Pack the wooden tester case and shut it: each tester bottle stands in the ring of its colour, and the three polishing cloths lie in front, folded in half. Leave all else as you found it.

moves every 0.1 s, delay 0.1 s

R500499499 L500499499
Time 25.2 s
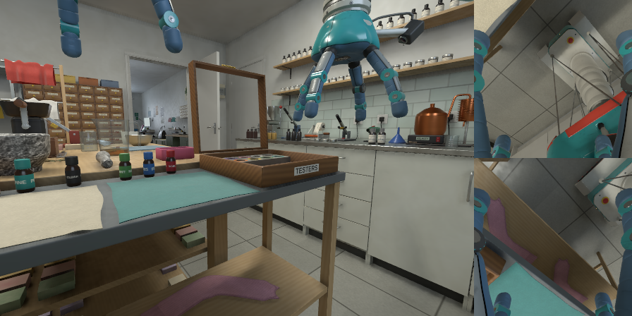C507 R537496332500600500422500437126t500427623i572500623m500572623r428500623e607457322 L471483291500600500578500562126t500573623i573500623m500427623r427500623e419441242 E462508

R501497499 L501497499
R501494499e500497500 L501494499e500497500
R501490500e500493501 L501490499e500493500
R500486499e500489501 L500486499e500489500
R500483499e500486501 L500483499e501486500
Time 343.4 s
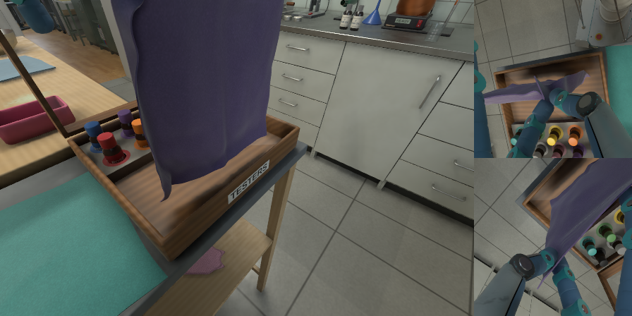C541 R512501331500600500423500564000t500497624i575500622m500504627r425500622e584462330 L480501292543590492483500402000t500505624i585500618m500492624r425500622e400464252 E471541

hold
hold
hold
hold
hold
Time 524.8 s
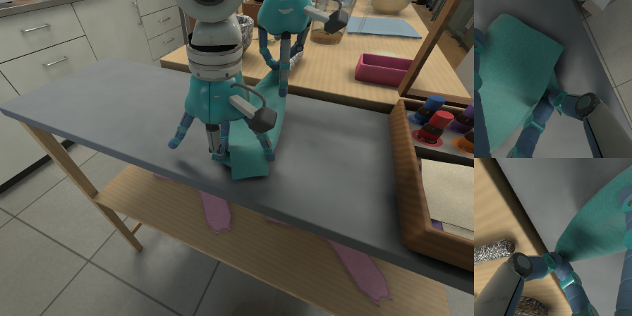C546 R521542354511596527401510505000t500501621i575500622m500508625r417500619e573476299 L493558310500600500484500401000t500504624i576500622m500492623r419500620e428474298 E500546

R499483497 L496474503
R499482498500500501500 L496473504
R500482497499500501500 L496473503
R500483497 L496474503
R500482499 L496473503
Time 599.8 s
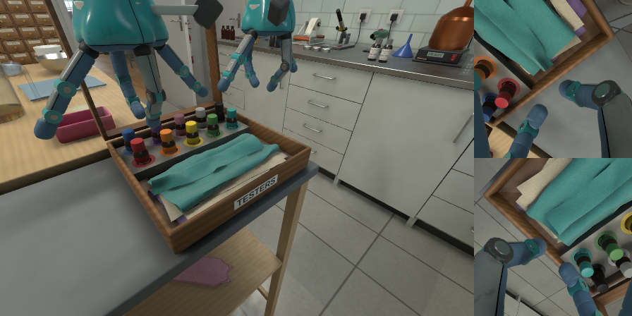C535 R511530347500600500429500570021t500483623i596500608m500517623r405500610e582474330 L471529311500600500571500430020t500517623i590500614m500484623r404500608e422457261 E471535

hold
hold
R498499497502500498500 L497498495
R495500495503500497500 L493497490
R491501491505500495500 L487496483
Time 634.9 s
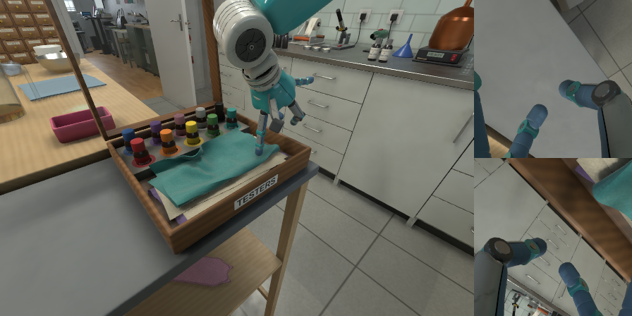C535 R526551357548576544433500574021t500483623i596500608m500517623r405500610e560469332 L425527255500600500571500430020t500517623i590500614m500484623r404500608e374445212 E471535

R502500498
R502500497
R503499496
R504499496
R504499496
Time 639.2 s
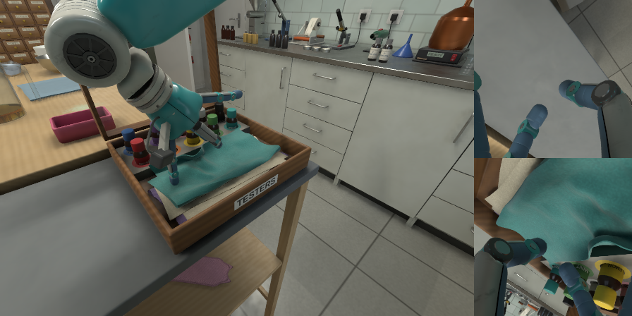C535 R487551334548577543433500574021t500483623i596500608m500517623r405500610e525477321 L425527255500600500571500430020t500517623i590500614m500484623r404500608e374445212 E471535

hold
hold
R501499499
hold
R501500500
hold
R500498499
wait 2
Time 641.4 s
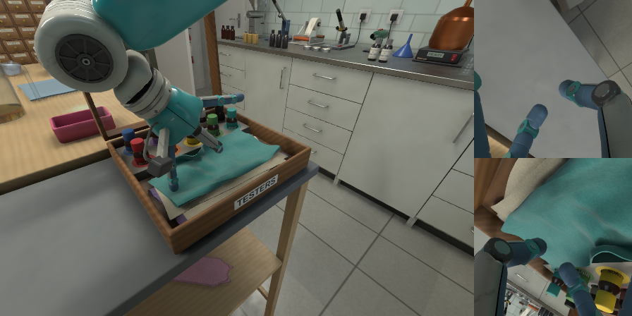C535 R488551330548577543433500574021t500483623i596500608m500517623r405500610e525477321 L425527255500600500571500430020t500517623i590500614m500484623r404500608e374445212 E471535

hold
R501499499
R501500499
R501501498
hold
R501499496
R502499494
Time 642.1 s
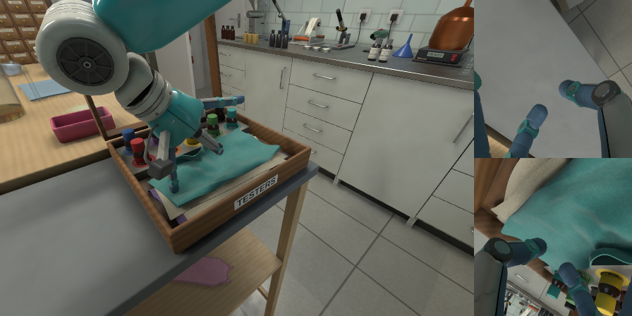C535 R488552330547577543433500574021t500483623i596500609m500517623r405500610e525478321 L425527255500600500571500430020t500517623i590500614m500484623r404500608e374445212 E471535

R502499494
R502499494
R502499494
R502499495
hold
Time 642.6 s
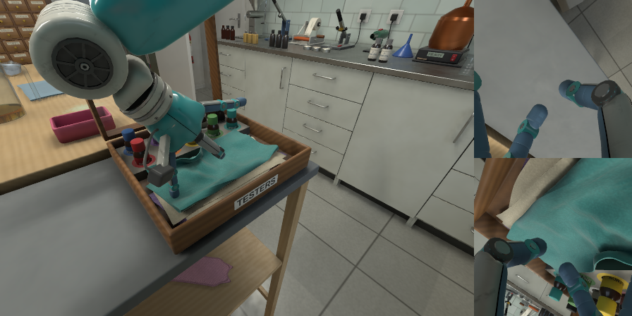C535 R489552327547577543433500574021t500483623i596500609m500517623r405500610e525478321 L425527255500600500571500430020t500517623i590500614m500484623r404500608e374445212 E471535

R501498498
hold
Ri501500499
hold
R500497499
R500495499
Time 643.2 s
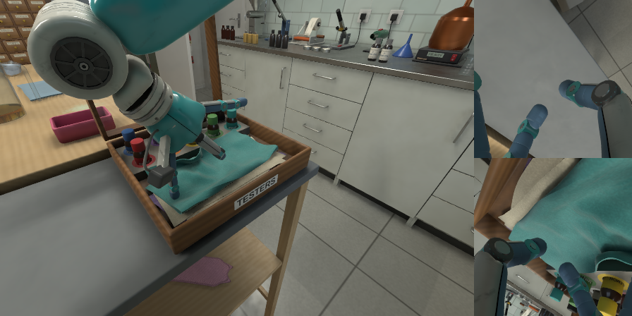C535 R489552327547577543433500574021t500483623i596500608m500517623r405500610e526478322 L425527255500600500571500430020t500517623i590500614m500484623r404500608e374445212 E471535

R501491500
R502488501
R503484502
R504481504i500500501
R507479508e506478504
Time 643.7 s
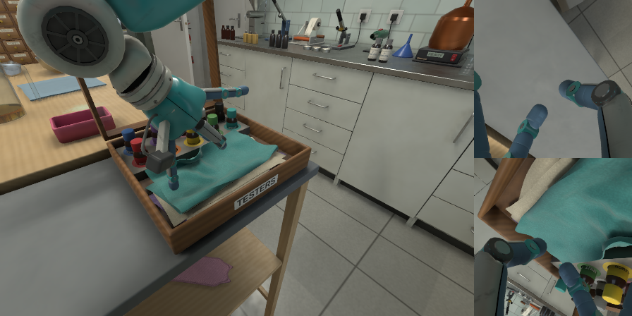C535 R490546327547577543433500574021t500483623i597500608m500517623r405500610e527475322 L425527255500600500571500430020t500517623i590500614m500484623r404500608e374445212 E471535

R510477511e507472503
R512476513e511475504
R513478513
R509486508
R503494503
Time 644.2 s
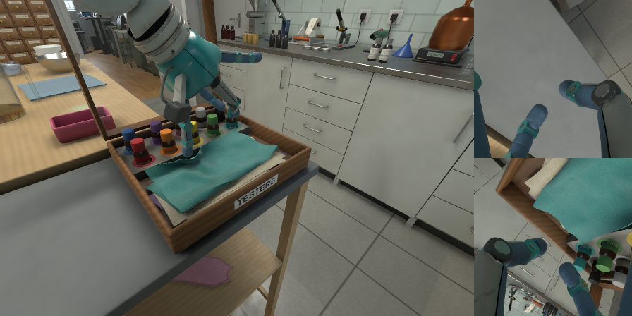C535 R495535334547577543433500574021t500483623i595500610m500517623r405500610e533463325 L425527255500600500571500430020t500517623i590500614m500484623r404500608e374445212 E471535

hold
hold
R504507504
R507516509
R507521512
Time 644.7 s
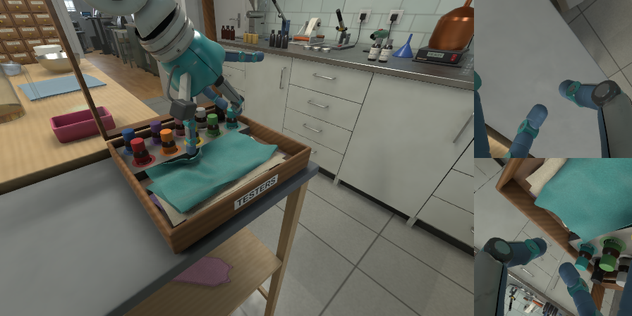C535 R496537336547577543433500574021t500483623i595500610m500517623r405500610e534463326 L425527255500600500571500430020t500517623i590500614m500484623r404500608e374445212 E471535

R506521512
R503520510
R501516508
R498512507
R496508507
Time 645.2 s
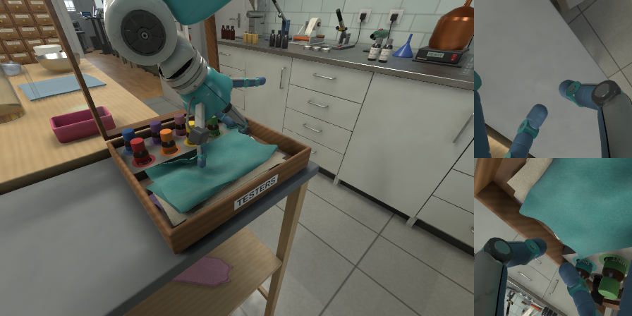C535 R498548342548577543433500574021t500483623i595500610m500517623r405500610e535470326 L425527255500600500571500430020t500517623i590500614m500484623r404500608e374445212 E471535

R494504507
R494500507
R493498507
R493498507
R493498506
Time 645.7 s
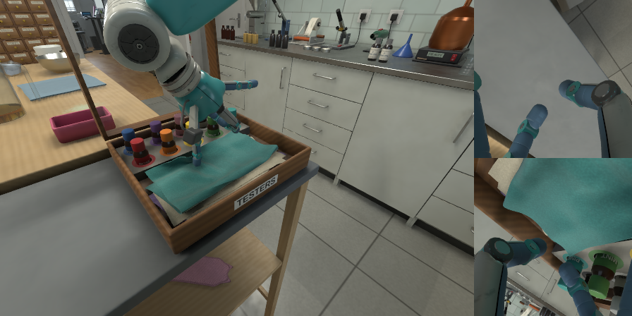C535 R494549346548577543433500574021t500483623i595500610m500517623r405500610e532473325 L425527255500600500571500430020t500517623i590500614m500484623r404500608e374445212 E471535

R493498506
R494498506
R495499505
R495499504501500500500
R496499503
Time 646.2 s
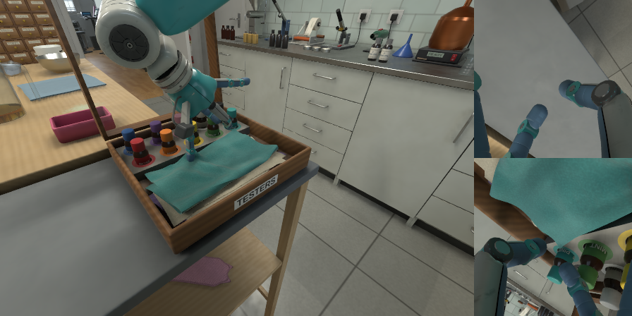C535 R491549349548577543433500574021t500483623i595500610m500517623r405500610e530474324 L425527255500600500571500430020t500517623i590500614m500484623r404500608e374445212 E471535

R498499502
hold
R500499499
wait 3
R501497499 L501497499
R500491499e504501501 L500492499e495506498
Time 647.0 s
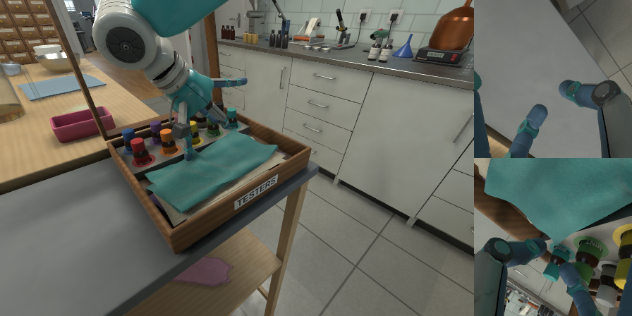C535 R490550350548576543433500574021t500483623i595500610m500517623r405500610e529475323 L425527255500600500571500430020t500517623i590500614m500484623r404500608e374445211 E471535

R500483500e507501502 L500484499e492508497
R500478500e509497502 L500478499e492503497
R501474499e508494502 L500474499e494497497
R501472499e507491501 L500473500e496493498
R500474499e505490500 L501475499e497491499
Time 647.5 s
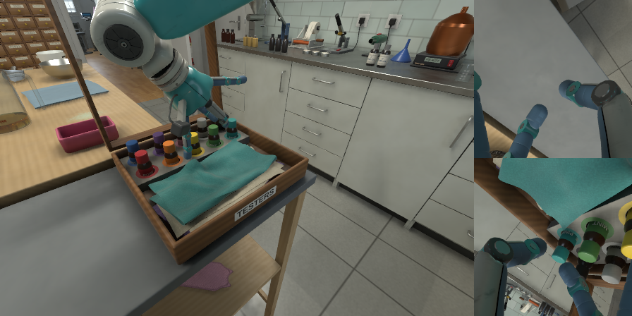C535 R490549350548577543433500574021t500483623i595500610m500517623r405500610e532481324 L425526255500600500571500430020t500517623i590500614m500484623r404500608e371454210 E471535

R500477500e504489500 L501477499e498491500
R500480499e503490499 L500479499e498492500
R500479499e503490499 L500479499e498491500
R500478499e503490499 L501479499e498491500
R501479500e504492499 L501479499e499492500
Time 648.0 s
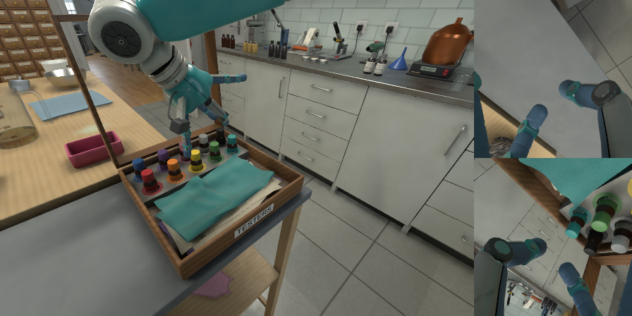C535 R490548350548577543433500574021t500483623i595500610m500517623r405500610e534487324 L425525255500600500571500430020t500517623i590500614m500484623r404500608e369460209 E471535

R500481500e503494498 L500481499e499494500
R500483499e503496497 L500484500e499497501
R500488499e503499496 L500489499e499501501
Re502505496 L501494499e499505501
L501498499e500504500
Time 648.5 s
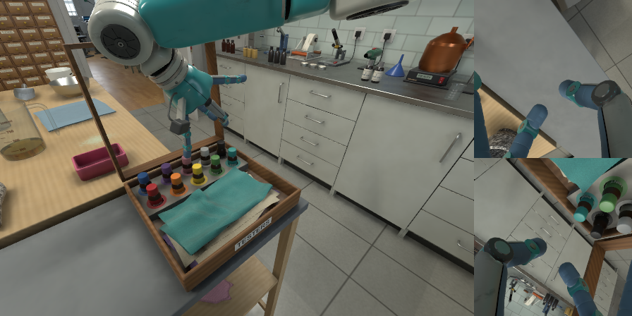C535 R490549350548577543433501574021t500483623i595500610m500517623r405500610e535494323 L425527255500600500571500430020t500517623i590500614m500484623r404500608e369468209 E471535

Re501502500 Le500503500
R501497500501500501500
hold
R501499499500500500500 E504496
R500498499 E521478
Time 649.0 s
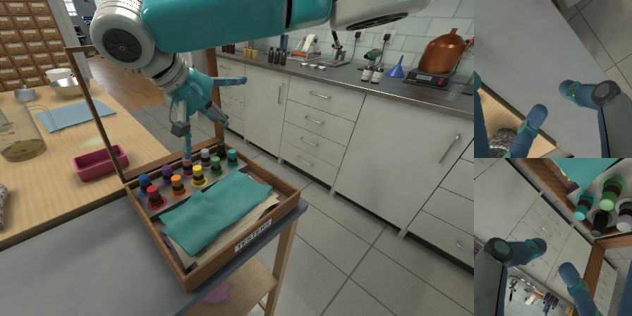C535 R490549350548577543433500574021t500483623i595500610m500517623r405500610e536496323 L425527255500600500571500430020t500517623i590500614m500484623r404500608e369469209 E471535

E545451
E564432
E562433
E542455
hold
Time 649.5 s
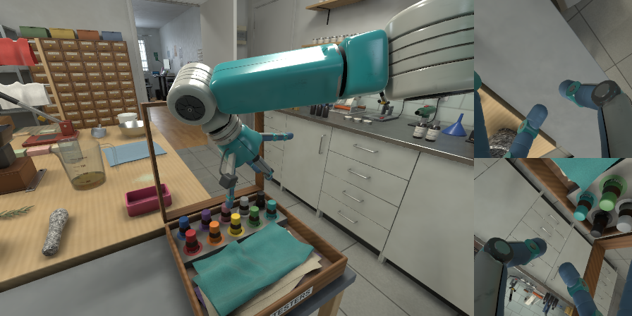C520 R520555348557577530453500588021t500483623i595500610m500517623r405500610e558502310 L434533272500600500552500414020t500517623i590500614m500484623r404500608e368475242 E486520

hold
hold
hold
hold
hold
R500495499500497500500t500495500m500505500
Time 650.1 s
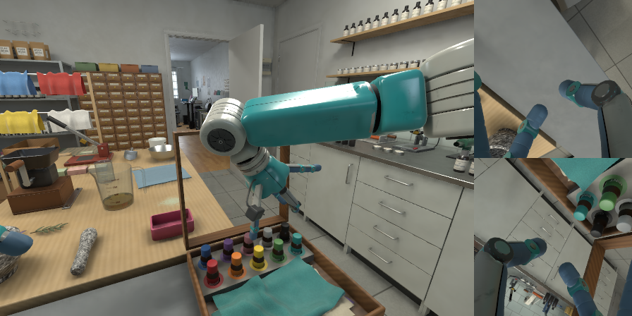C517 R526556347558577527458500591021t500483623i595500610m500517623r405500610e562503308 L436534275500600500548500412020t500517623i590500614m500484623r404500608e369476248 E488517

R499491499500494500500t500487500m500513500e504490503
R498486499499490500500t500479500m500521500e506482505
R498482499499487501500t500475500m500526500e510478506
R498479500499485501500t500477500m500525500e512473506
R498477500498484501500e510470506
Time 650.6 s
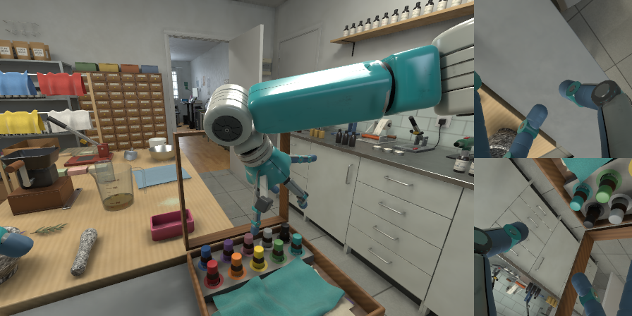C517 R525551348552577536443500582067t500459623i595500610m500539624r405500610e565496309 L436534275500600500548500412020t500517623i590500614m500484623r404500608e369477248 E488517

R497477500498483500500m500509499e511471504
R497477500499483500500e513476502 L500498499
R497476500499483501500
R497477500499483501500
R497477500499483501500
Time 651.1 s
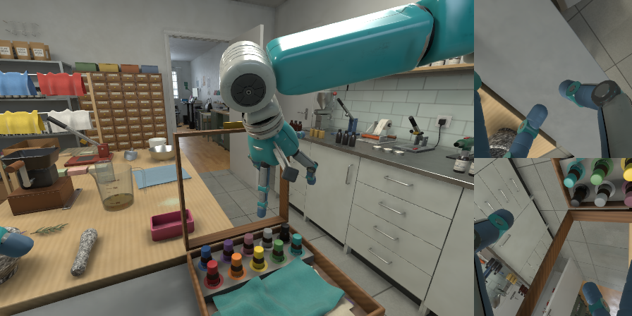C517 R523539349538579548420502560090t500449623i595500610m500551623r405500610e572482311 L436534275500600500548500412020t500517623i590500614m500484623r404500608e369477248 E488517

R497476500498483501500
R497476500498483501500
R498477501499483501500
R497477502499483501500
R496477503499483500500
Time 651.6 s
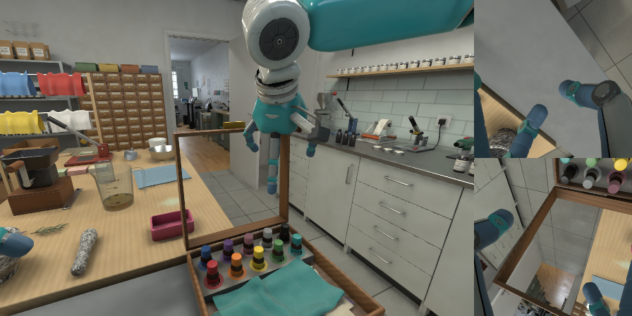C517 R521527350520581555405502531090t500448623i595500610m500552623r405500610e580474311 L436534275500600500548500412020t500517623i590500614m500484623r404500608e369477248 E488517

R495477504499483500500
R494478505499483501500
R494479507499483501500
R493480508499483501500
R492482509499483501500
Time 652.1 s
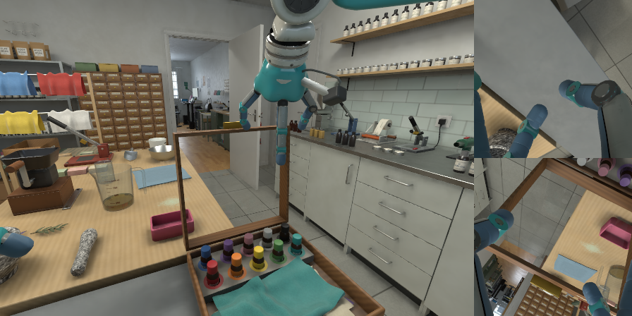C517 R517516353501582557400502499090t500448623i595500610m500552623r405500610e587468309 L436534275500600500548500412020t500517623i590500614m500484623r404500608e369477248 E488517

R491482511499483501500
R491483513499483501500
R491485513499483501500
R490487514499484501500
R489487515499486501500
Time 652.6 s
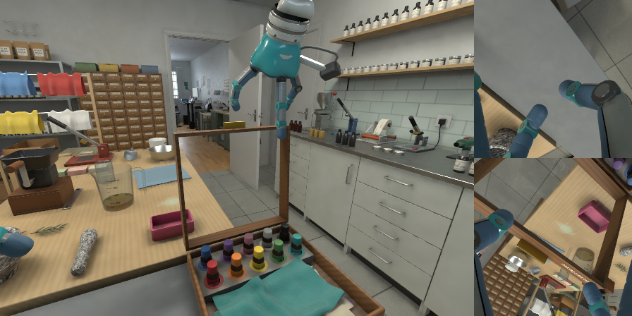C517 R512508360482584551406500467090t500448623i595500610m500552623r405500610e589466308 L436534275500600500548500412020t500517623i590500614m500484623r404500608e369477248 E488517

R489488514500492500500
R490490512
R493492508
R496494505500500500500
R498496502
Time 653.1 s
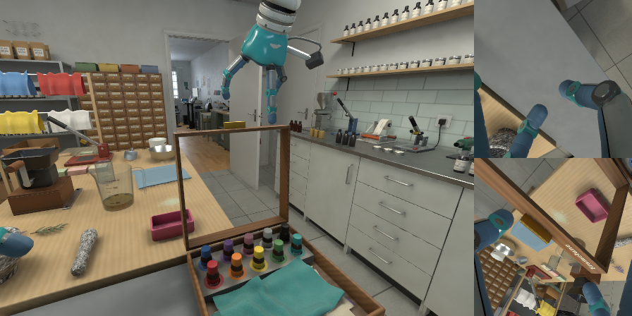C517 R506503367477584549409499458090t500448623i595500610m500552623r405500610e584466309 L436534275500600500548500412020t500517623i590500614m500484623r404500608e369477248 E488517

hold
hold
hold
R501498499
hold
R501498499
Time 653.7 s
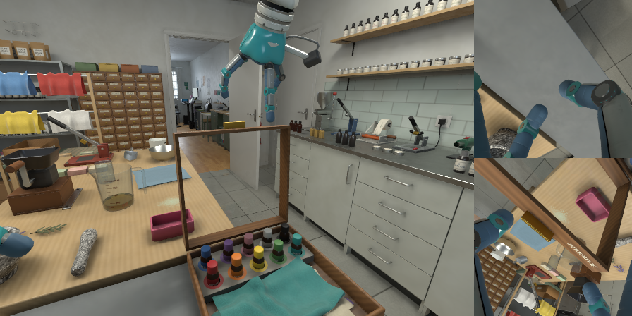C517 R506503367477584549409499458090t500448623i595500610m500552623r405500610e583465309 L436534275500600500548500412020t500517623i590500614m500484623r404500608e369477248 E488517

hold
R501498498
hold
hold
R499501503t500505500m500496500r499500499
R497503507t500506500m500495500
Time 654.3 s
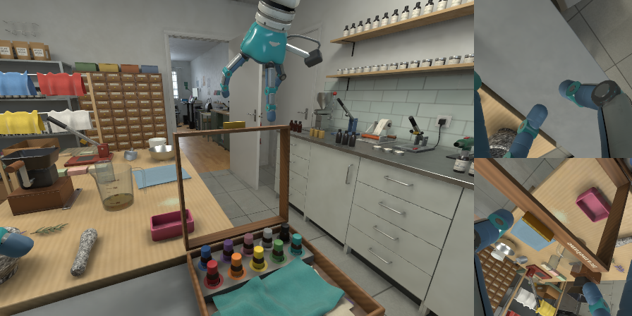C517 R506503367477584549409499458090t500448623i595500610m500552623r405500610e583465309 L436534275500600500548500412020t500517623i590500614m500484623r404500608e369477248 E488517

R494506512m500495500
R493509516t500505500i501500499m500490500r499500499
R491511519t500499500m500498500
R491513520t500504499m500491499
R491515519t500499500i502500498m500503500r497500497
